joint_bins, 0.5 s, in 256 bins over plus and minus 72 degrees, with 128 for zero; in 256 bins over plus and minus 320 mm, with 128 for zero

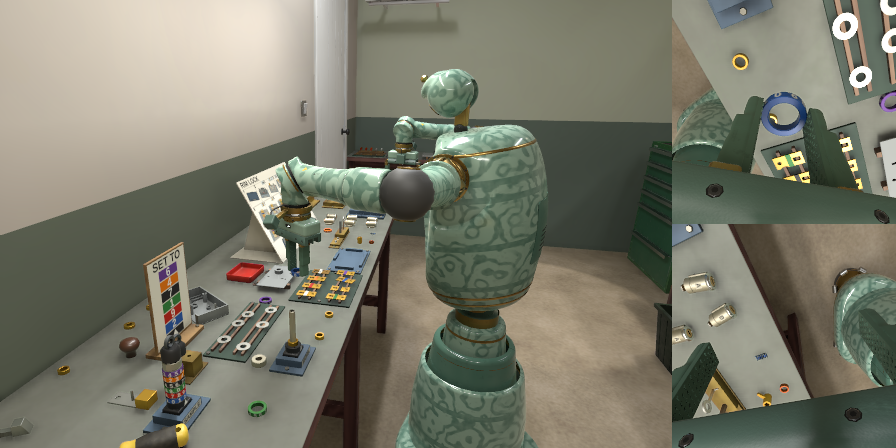R joints 132 82 -111 119 -122 118 -99, 399 -399 198, 1 0 -100, -100 -10 -1, 110. L joints 64 104 -54 123 130 -104 126, 335 467 163, 0 -1 -100, 95 -32 0, 33. Torso joints 265. Base. Camera -173 1237 558, 45 -84 -30, -88 -47 0

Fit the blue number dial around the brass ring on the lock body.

127 128 128 128 128 127 128 255 134 149 114 108 133 135 120 0 129 128 128 128
